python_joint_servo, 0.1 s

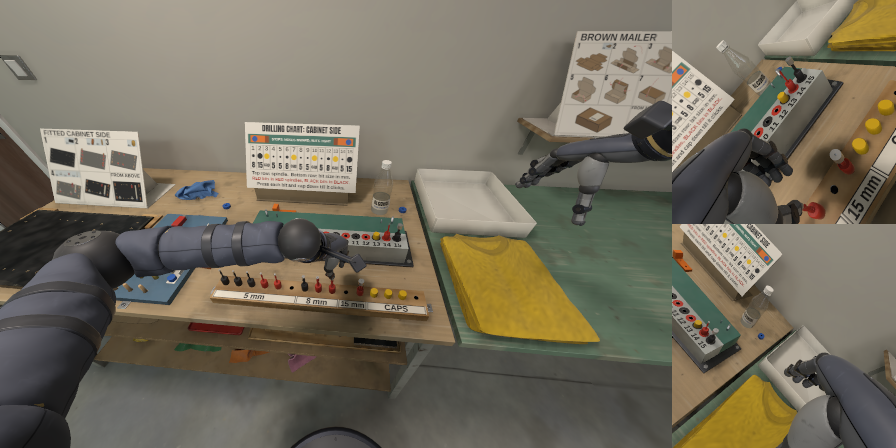R joints 1 113 13 108 108 -59 13, 479 -399 337, 0 0 -100, 98 17 0, 96, tips 15 -12 123, 21 106 124, 4 106 125, -13 107 122, -28 104 102. L joints 79 29 -88 115 46 -72 63, 493 -2 110, 1 0 -100, -89 46 -1, 28, tips 15 -25 124, 21 -68 126, 4 -69 125, -13 -69 122, -27 -71 110. Torso joints 661. Base. Camera 134 0 580, 75 0 -66, -1 -100 0
right.servo_j([0.022, 1.967, 0.221, 1.879, 1.889, -1.036, 0.227])
right.gripper.move(0.096)
right.move_thumb(0.015, -0.012, 0.123)
right.move_index(0.021, 0.106, 0.124)
right.move_middle(0.004, 0.106, 0.125)
right.move_ring(-0.013, 0.107, 0.122)
right.move_little(-0.028, 0.104, 0.102)
left.servo_j([1.372, 0.507, -1.539, 2.005, 0.811, -1.257, 1.105])
left.gripper.move(0.028)
left.move_thumb(0.015, -0.025, 0.124)
left.move_index(0.021, -0.068, 0.126)
left.move_middle(0.004, -0.069, 0.125)
left.move_ring(-0.013, -0.069, 0.122)
left.move_little(-0.027, -0.071, 0.110)
torso.move(0.661)
base.move(0.000, 0.000, 0.000)

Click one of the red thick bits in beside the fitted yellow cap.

right.servo_j([0.020, 1.968, 0.222, 1.877, 1.890, -1.035, 0.225])
left.servo_j([1.301, 0.537, -1.576, 2.028, 0.726, -1.228, 1.126])
